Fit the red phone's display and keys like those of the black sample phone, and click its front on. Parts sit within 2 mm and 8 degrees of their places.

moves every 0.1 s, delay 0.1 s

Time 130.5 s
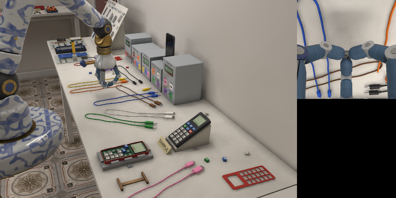C526 R456629537500600501516499599008t500488632i511506632m489506632e410518494

R508496437
R508498437499499500500i486492489m514492489
R508499437
R509499437
R509499438
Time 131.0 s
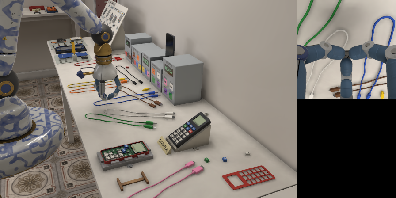C526 R460627508500600501515499599008t500488632i511506632m489506632e407511478

R509500438t500510493
R508500438
R508500437
R509500437499499500500i487492489
R509501437
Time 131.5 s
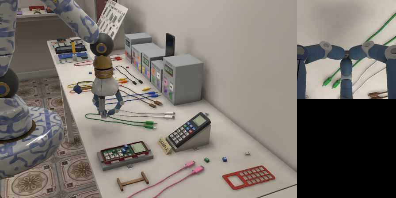C526 R465627472500600501515499599008t500488633i511506632m489506632e406509468

R509501438
R508501440498500500500
R508502443e517506494
R507503454e517506496
R505504465
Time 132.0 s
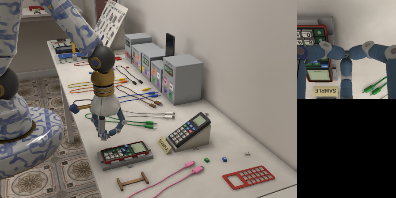C526 R469628442500600501514499599008t500488633i511506632m489506632e412511462

R503505477499500500500
R502505487
R501505494
R501504498m513493490
hold
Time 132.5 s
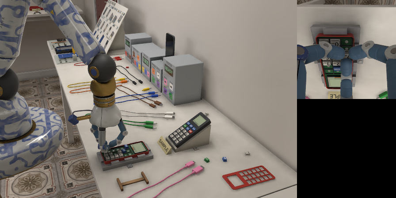C526 R470631433500600500514500599008t500488633i511506632m489506632e417513460

R501501500
hold
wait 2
R499502500
R499504501
R500504501
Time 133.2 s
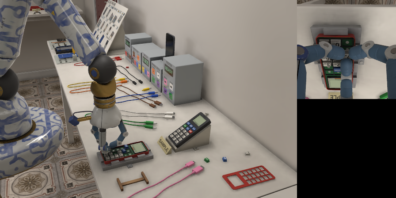C526 R470632433500600500514500599008t500488633i511506632m489506632e418513461

R500503501500499500500
R500502500
hold
hold
hold
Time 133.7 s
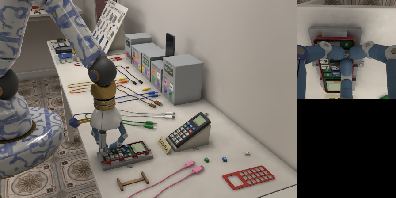C526 R470633433500600500513500599008t500488633i511506632m489506632e419514461

Rt500505496i493496495m507496495
Rt500499500i499500500m501500500
Ri501500500m499500500
Rt500498500i502501500m498501500
Rt500497500i503502500m497502500
Rt500496500i504502500m497502500
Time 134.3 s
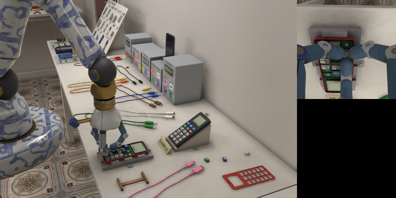C526 R470633433500600500513500599011t500487633i511507632m488506632e419514461

hold
Rt500498500
Rm499501500
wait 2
R499495504
R498490511
R496490525
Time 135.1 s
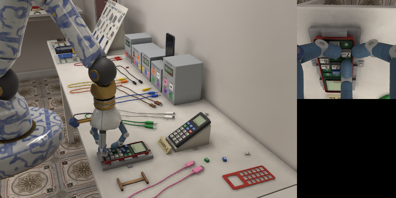C526 R470633433500600500513500599018t500483632i515508633m485509633e418513461

R494492539
R492494551
R491495559
R490497562
R490497563
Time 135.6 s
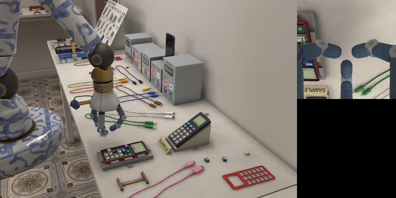C526 R467629452500600499513501599018t500483632i515508633m485509633e409510465

R490498562
R490498563
R490499564
R490499563502500500500
R490500563
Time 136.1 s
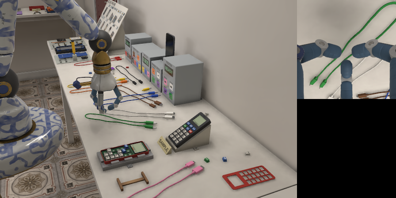C526 R461627487500600498513502599018t500483632i515508633m485509633e405510471

R491500564
R491500564
R490500563
R490500563
R490501563e504512533
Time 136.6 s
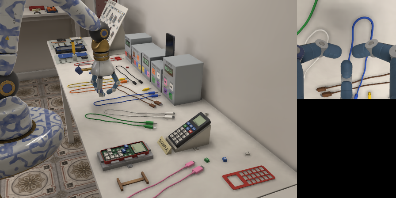C526 R456627520500600499514501599018t500483632i515508633m485509633e407513482

R491501564
R490501563
R490502562
R490502563
R491503563
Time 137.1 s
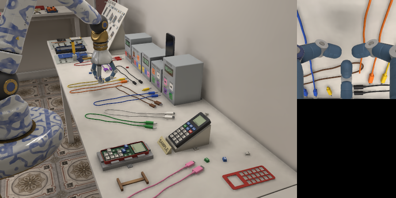C526 R451627549500600499514501599018t500483632i515508633m485509633e409520500

R491503561
R492503553
R494503542
R496504529
R498504518
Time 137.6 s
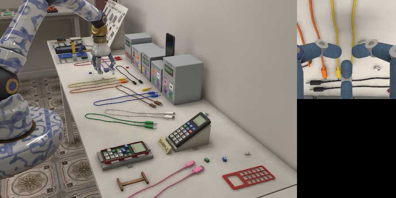C526 R446629581500600499514501599018t500483632i515508633m485509633e411533517

R499503510
R499503505
R500502502
R500502501
hold
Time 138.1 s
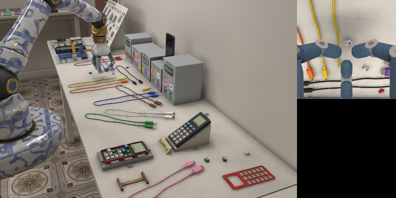C526 R445630587500600500513500599018t500483632i515508633m485509633e411537520

hold
hold
R500503499500493500500
R499507500500485500500
R499510500500479500500
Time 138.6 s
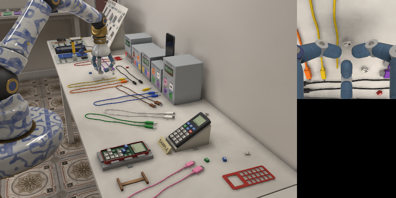C526 R445632587500600500507500600018t500483632i515508633m485509633e411537520

R499510499500477500500
R498509499500481500500
R499508500500486500500
R499508500500492500500
R500507500
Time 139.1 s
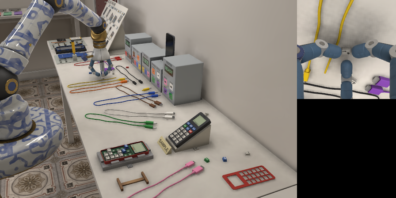C526 R444637587500600500475500597018t500483632i515508633m485509633e414539521

R500505499
R500504500t500503500i498499500m502499500
Rt500505500i496498500m504497500
Rt500505500i496498500
Rt500504500i496498500m504497500
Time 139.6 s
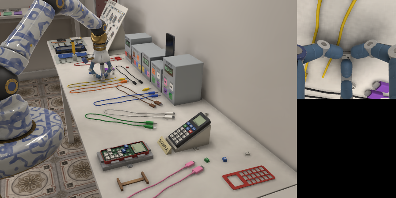C526 R444639587500600500474500597013t500487633i513507633m487507633e414540521

Rt500503498i495497497m505497497
hold
Rt500503498i494497496m506498496
Rt500504498m506497496
Ri493496495m507497495
Rt500505497i492496495m508497495
Ri491495494m509496494
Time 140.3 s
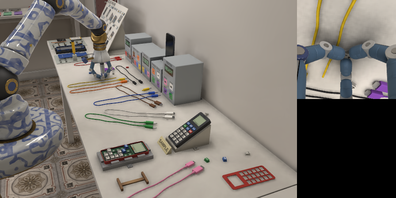C526 R444639587500600500474500597009t500489632i511506633m489506633e414540521

R500499499t500506497
R500496497t500506496i490494493m510495493
R501491494t500507496i489494492
R503488483500501500500t500507495i488494491m511495492e495486489
R505487471500503500500i487493490m512494491
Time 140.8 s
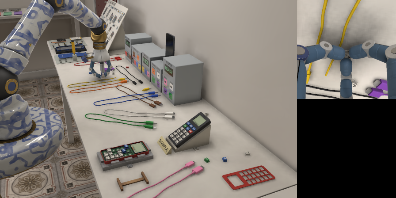C526 R445637585500600500474500597008t500489632i512506633m489506633e414538520

R506487457500504500500t500508494
R508487447500504500500t500509494i486493489m513493490
R509487441499504500500i485492488m514493489
R509489439499504500500
R509491439499505501500m514493490
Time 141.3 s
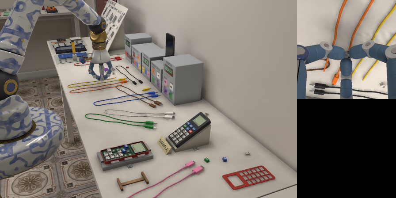C526 R448630560501600501481500598008t500489632i512506633m489506633e412524505

R509493438499505501500i486493489m513493490
R510495438499505500500m513494490
R509496438499505500500
R509497438499504500500t500508494
R509498439499504500500i487493490m512494491
